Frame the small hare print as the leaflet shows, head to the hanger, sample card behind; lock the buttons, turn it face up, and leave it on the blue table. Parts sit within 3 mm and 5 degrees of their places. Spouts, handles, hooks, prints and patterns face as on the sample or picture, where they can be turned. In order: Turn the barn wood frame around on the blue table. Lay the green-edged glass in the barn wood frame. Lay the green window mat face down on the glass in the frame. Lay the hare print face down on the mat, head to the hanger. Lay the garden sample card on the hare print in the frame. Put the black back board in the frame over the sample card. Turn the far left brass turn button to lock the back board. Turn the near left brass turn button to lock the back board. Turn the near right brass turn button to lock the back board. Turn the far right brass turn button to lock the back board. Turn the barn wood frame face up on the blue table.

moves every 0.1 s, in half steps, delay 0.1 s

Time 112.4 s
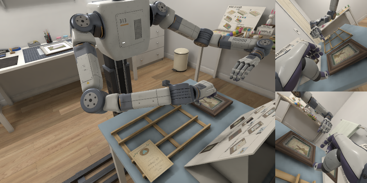C534 R569606387541587529571450550035t515513624i515581625m507543574r490540566l479539560e455589369 L623606425459587471571550550054t515487624i521419625m504419626r488418622l472416609e603574501

done
